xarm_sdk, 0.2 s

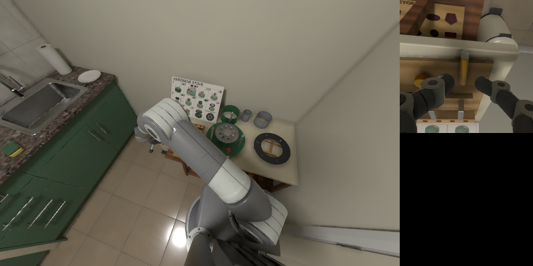R 420 558 860, 41 4 -91, 1 100 4, 26, tips 0 -28 176, 30 124 157, 0 21 178, -30 121 161. Base. Camera 8 173 1708, 53 12 -84, 23 -97 0
arm.set_servo_cartesian([420.1, 558.0, 859.6, 177.3, 23.9, 178.5])
arm.set_gripper_position(146)
arm.move_thumb(0.0, -28.0, 176.0)
arm.move_index(30.3, 124.1, 157.1)
arm.move_middle(0.0, 21.5, 177.9)
arm.move_ring(-30.3, 120.6, 160.6)
base.move(0.0, 0.0, 0.0)

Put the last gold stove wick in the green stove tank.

arm.set_servo_cartesian([417.4, 557.6, 859.3, 177.2, 26.4, 178.5])
arm.set_gripper_position(134)
arm.move_thumb(0.0, -26.0, 176.0)
arm.move_index(30.3, 125.0, 156.8)
arm.move_middle(0.0, 21.3, 178.0)
arm.move_ring(-30.3, 124.4, 156.3)
base.move(-0.1, 0.0, 0.0)
